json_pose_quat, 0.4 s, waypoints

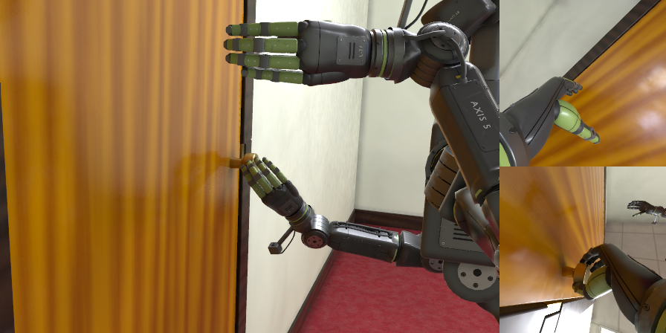R 499 -181 968, 70 -19 69, -1 96 29, 44, tips 16 22 124, 21 81 125, 4 82 126, -13 74 122, -28 77 109. L 310 430 1306, 96 -29 -4, -29 -95 -7, 96, tips 15 12 123, 21 -106 124, 4 -106 125, -13 -107 122, -28 -104 102. Camera 65 1284 1357, 28 -93 -24, -96 -29 3
{"right": {"position": [0.499, -0.181, 0.968], "rotation": [0.916, 0.131, 0.374, 0.061], "gripper": 0.044, "thumb": [0.016, 0.022, 0.124], "index": [0.021, 0.081, 0.125], "middle": [0.004, 0.082, 0.126], "ring": [-0.013, 0.074, 0.122], "little": [-0.028, 0.077, 0.109]}, "left": {"position": [0.310, 0.430, 1.306], "rotation": [0.078, 0.709, -0.131, 0.688], "gripper": 0.096, "thumb": [0.015, 0.012, 0.123], "index": [0.021, -0.106, 0.124], "middle": [0.004, -0.106, 0.125], "ring": [-0.013, -0.107, 0.122], "little": [-0.028, -0.104, 0.102]}}

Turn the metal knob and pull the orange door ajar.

{"right": {"position": [0.499, -0.182, 0.970], "rotation": [0.926, 0.004, 0.378, 0.012], "gripper": 0.030, "thumb": [0.020, 0.064, 0.106], "index": [0.020, 0.055, 0.120], "middle": [0.005, 0.067, 0.122], "ring": [-0.012, 0.074, 0.122]}, "left": {"rotation": [0.075, 0.713, -0.131, 0.685]}}
